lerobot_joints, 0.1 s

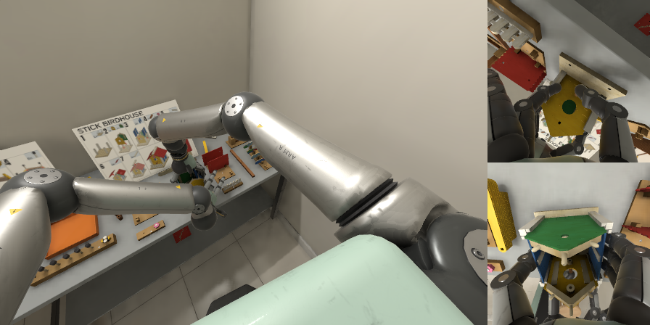R joints 94 -9 -128 50 -61 26 -136, 637 9 70, 1 0 -100, 34 -94 1, 89, tips 0 -54 145, 23 51 147, 0 52 146, -23 51 146. L joints 83 4 -121 100 -58 -63 126, 562 -33 46, 77 -9 -63, -31 81 -49, 20, tips 0 18 144, 23 -101 131, 0 -19 146, -23 -102 130. Torso joints 736. Base. Camera 128 -31 682, 62 -27 -74, -39 -92 0
{"right_j1.pos": 94.5, "right_j2.pos": -8.8, "right_j3.pos": -127.7, "right_j4.pos": 49.7, "right_j5.pos": -61.3, "right_j6.pos": 26.5, "right_j7.pos": -135.8, "right_grip.pos": 70, "right_thumb_x.pos": 0.0, "right_thumb_y.pos": -54.4, "right_thumb_z.pos": 144.9, "right_index_x.pos": 23.0, "right_index_y.pos": 50.7, "right_index_z.pos": 146.6, "right_middle_x.pos": 0.0, "right_middle_y.pos": 51.9, "right_middle_z.pos": 146.3, "right_ring_x.pos": -23.0, "right_ring_y.pos": 50.6, "right_ring_z.pos": 146.1, "left_j1.pos": 83.1, "left_j2.pos": 3.8, "left_j3.pos": -120.9, "left_j4.pos": 100.1, "left_j5.pos": -57.5, "left_j6.pos": -63.5, "left_j7.pos": 126.1, "left_grip.pos": 16, "left_thumb_x.pos": 0.0, "left_thumb_y.pos": 18.4, "left_thumb_z.pos": 143.6, "left_index_x.pos": 23.0, "left_index_y.pos": -100.6, "left_index_z.pos": 131.0, "left_middle_x.pos": 0.0, "left_middle_y.pos": -18.9, "left_middle_z.pos": 146.5, "left_ring_x.pos": -23.0, "left_ring_y.pos": -102.2, "left_ring_z.pos": 129.6, "t1.pos": 736.4, "forward.pos": 0.0, "left.pos": 0.0, "turn_left.pos": 0.0}

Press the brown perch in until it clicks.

{"right_j1.pos": 94.3, "right_j2.pos": -8.5, "right_j3.pos": -127.6, "right_j4.pos": 50.4, "right_j5.pos": -61.6, "right_j6.pos": 26.7, "right_j7.pos": -135.8, "right_grip.pos": 59, "right_thumb_x.pos": 0.0, "right_thumb_y.pos": -22.0, "right_thumb_z.pos": 142.4, "right_index_x.pos": 23.0, "right_index_y.pos": 37.6, "right_index_z.pos": 146.6, "right_middle_x.pos": 0.0, "right_middle_y.pos": 19.4, "right_middle_z.pos": 143.3, "right_ring_x.pos": -23.0, "right_ring_y.pos": 38.6, "right_ring_z.pos": 147.1, "left_j1.pos": 83.6, "left_j2.pos": 3.8, "left_j3.pos": -121.8, "left_j4.pos": 99.6, "left_j5.pos": -56.1, "left_j6.pos": -63.6, "left_j7.pos": 125.1, "left_grip.pos": 20, "left_thumb_x.pos": 0.0, "left_thumb_y.pos": 24.5, "left_thumb_z.pos": 145.6, "left_index_x.pos": 23.0, "left_index_y.pos": -103.3, "left_index_z.pos": 129.2, "left_middle_x.pos": 0.0, "left_middle_y.pos": -19.5, "left_middle_z.pos": 146.5, "left_ring_x.pos": -23.0, "left_ring_y.pos": -101.3, "left_ring_z.pos": 130.5, "t1.pos": 736.3, "forward.pos": 0.0, "left.pos": 0.0, "turn_left.pos": 0.0}
